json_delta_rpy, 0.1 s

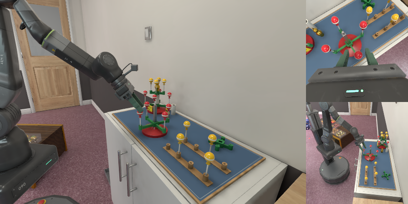R 560 163 145, 61 7 -79, 14 -99 2, 47. Base. Camera 679 -455 378, -10 94 -32, 99 11 2

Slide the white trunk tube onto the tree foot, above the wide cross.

{"arm": {"position": {"x": 2.6, "y": 9.4, "z": 16.1}, "rotation": {"roll": 0.0, "pitch": 0.0, "yaw": 3.1}}}
